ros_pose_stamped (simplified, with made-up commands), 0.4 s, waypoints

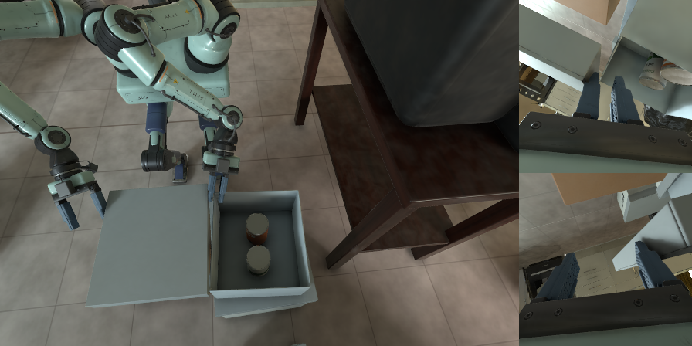R 439 -222 493, 76 25 -59, -18 97 18, 77. L 416 121 504, 76 -25 -61, 7 95 -30, 19. Camera 757 187 1194, -51 8 -86, 12 99 2
right_pose: {position: {x: 0.4395, y: -0.2216, z: 0.4933}, orientation: {x: -0.042, y: 0.892, z: 0.119, w: 0.434}}
right_gripper: {position: 0.0772}
left_pose: {position: {x: 0.4164, y: 0.1211, z: 0.5036}, orientation: {x: -0.034, y: 0.896, z: -0.154, w: 0.416}}
left_gripper: {position: 0.0194}

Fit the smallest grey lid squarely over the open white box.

right_pose: {position: {x: 0.4534, y: -0.0974, z: 0.5031}, orientation: {x: -0.048, y: 0.889, z: 0.119, w: 0.439}}
right_gripper: {position: 0.0797}
left_pose: {position: {x: 0.4406, y: 0.2229, z: 0.5068}, orientation: {x: -0.024, y: 0.888, z: -0.179, w: 0.423}}
left_gripper: {position: 0.0218}
